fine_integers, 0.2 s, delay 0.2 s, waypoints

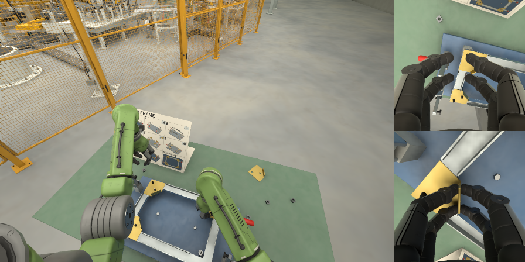R 370 -27 945, 1 -3 -100, -53 85 -3, 0, tips 19 -6 146, 18 7 146, -18 6 146, -18 -7 146. L 522 275 1076, -1 0 -100, -5 -100 0, 17, tips 18 17 146, 18 -17 146, -18 -16 146, -18 17 146. Base. Camera 114 6 1673, 71 4 -70, 6 -100 0
36992,-2675,94457,-8588,30164,-531,0,1872,-577,14584,1842,735,14560,-1842,604,14595,-1842,-715,14591,52193,27514,107562,31399,-761,-90,1726,1836,1651,14627,1842,-1674,14641,-1842,-1628,14621,-1842,1743,14596,0,0,0

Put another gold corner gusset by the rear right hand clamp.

37001,-2662,94398,-8586,30161,-532,358,1871,-928,14612,1842,1117,14595,-1842,985,14634,-1842,-909,14618,52233,27471,107555,31406,-761,-94,1726,1836,1705,14657,1842,-1750,14656,-1842,-1701,14585,-1842,1773,14632,-10,-41,-4
